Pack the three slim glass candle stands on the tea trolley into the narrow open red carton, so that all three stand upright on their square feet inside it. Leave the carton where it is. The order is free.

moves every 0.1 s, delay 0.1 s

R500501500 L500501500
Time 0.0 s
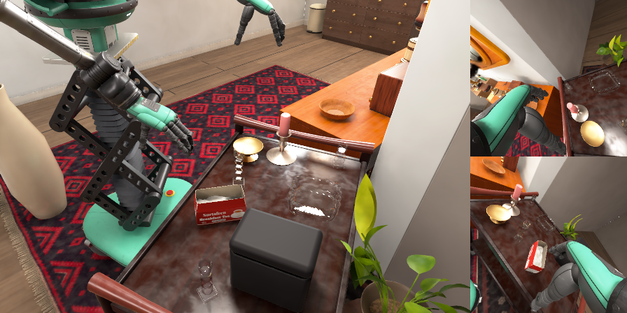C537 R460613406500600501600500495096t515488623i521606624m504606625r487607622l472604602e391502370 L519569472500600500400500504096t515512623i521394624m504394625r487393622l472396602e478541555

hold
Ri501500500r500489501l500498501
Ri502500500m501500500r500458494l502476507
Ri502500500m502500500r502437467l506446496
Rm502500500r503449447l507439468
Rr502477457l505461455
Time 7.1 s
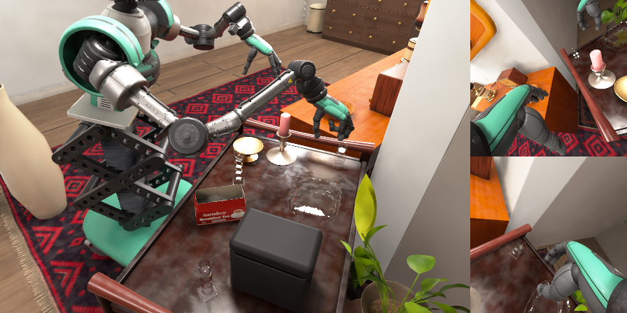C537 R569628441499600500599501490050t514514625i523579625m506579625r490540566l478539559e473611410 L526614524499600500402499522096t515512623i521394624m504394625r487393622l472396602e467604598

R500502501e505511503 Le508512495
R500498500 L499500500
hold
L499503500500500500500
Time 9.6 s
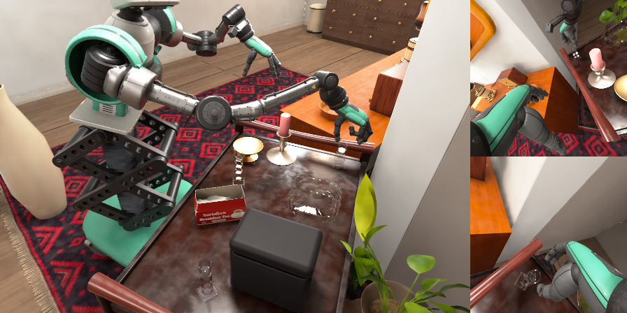C537 R590641457500600500599500486050t514514625i523579625m506579625r490540566l478539559e486607432 L525615524500600500402500522096t515512623i521394624m504394625r487393622l472396602e470611597

R493508509
R495516505
R498521502
R500520500t501504500i500498500m500497500
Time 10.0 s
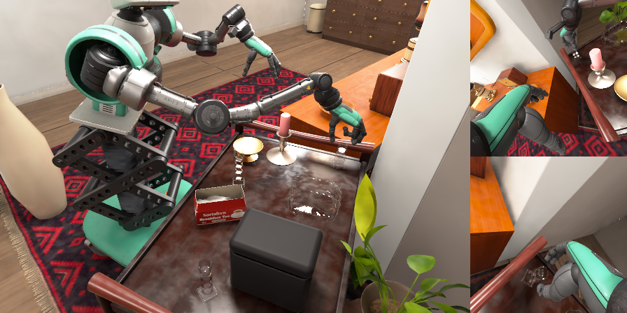C537 R588645459500600499599500483050t514514625i523579625m506579625r490540566l478539559e485610432 L525615524500600500402500522096t515512623i521394624m504394625r487393622l472396602e470611597

R500517500t501506500i500495500m500495500
R500512500m500495500
Rt500505500i500496500m500495500
R500503500t500505500i500496500m500495500
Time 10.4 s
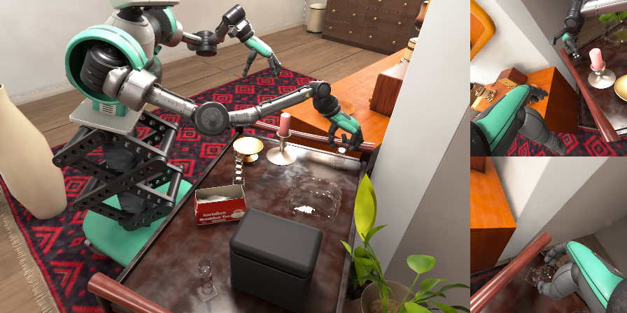C537 R588650460500600499599500483040t515519625i523575625m506574625r490540566l478539559e484612433 L525615524500600500402500522096t515512623i521394624m504394625r487393622l472396602e470611597

Ri500496500m500495500
Rt500505500i500496500m500495500
Rt500505500i500496500m500495500
Rt500505500i500496500m500499500
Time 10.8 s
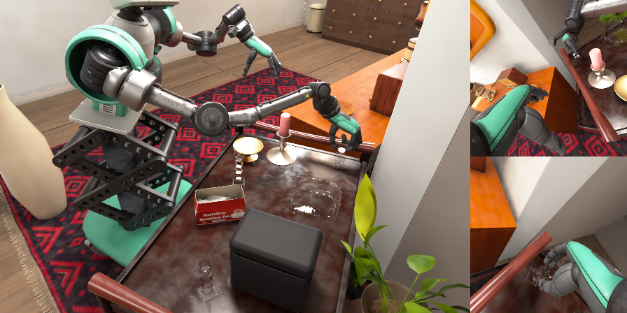C537 R588651459500600499599500483029t515525625i523570625m506568625r490540566l478539559e484612433 L525615524500600500402500522096t515512623i521394624m504394625r487393622l472396602e470611597

Rt500505500i500496500m500501500
Rt500500499i500496500
Rt500503499i500499500m500497499
Rt500510497i500496499m500494498r500500498l500500499
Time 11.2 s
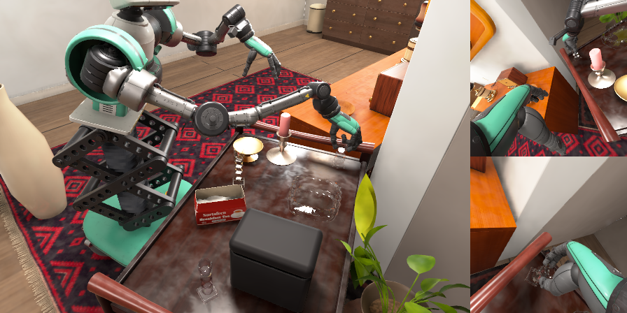C537 R588651460500600499599500483026t515527625i524566626m506569626r490540566l478539559e484612433 L525615524500600500402500522096t515512623i521394624m504394625r487393622l472396602e470611597

Rt501514497i499496499m500493498r500500497l501500497
Ri499495499
Rr500500497l501501497
Ri499494498m500493498r500500497
